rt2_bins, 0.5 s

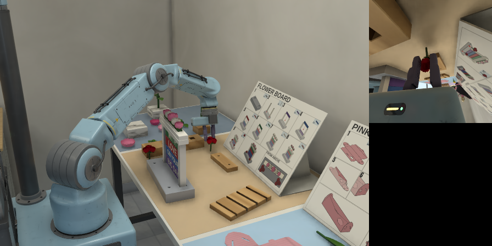R 633 308 57, -5 -31 -95, 98 -18 0, 20. Base. Camera -44 -934 663, 38 85 -36, 91 -41 -1

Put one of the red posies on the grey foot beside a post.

0 94 142 178 128 128 157 210 128 128 128
